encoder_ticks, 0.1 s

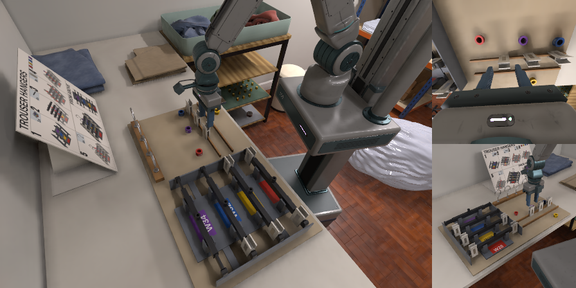R joints -9 30 -5 118 5 33 -16, 498 40 103, 0 0 -100, 29 -96 0, 48. Torso joints 521. Base. Camera 602 630 647, -16 -64 -75, -98 20 4
1940,2387,1989,3391,2102,2418,1865,48,521,0,0,2048

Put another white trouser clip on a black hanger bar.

1941,2398,1991,3395,2101,2402,1867,48,521,0,0,2048
